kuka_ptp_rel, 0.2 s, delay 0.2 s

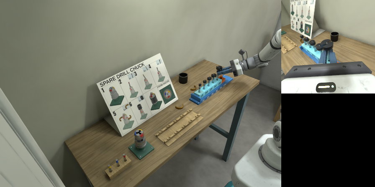R joints 48 28 114 77 72 -140, 537 -219 1009, 71 60 -37, 65 -76 1, 9. Torso joints 456. Base. Camera 3 753 1690, 65 -45 -61, -63 -77 -9

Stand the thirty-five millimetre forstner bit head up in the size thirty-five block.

PTP_REL {A1 0.08, A2 1.35, A3 0.32, A4 0.71, A5 -0.33, A6 -1.99}
GRIP(0.0)
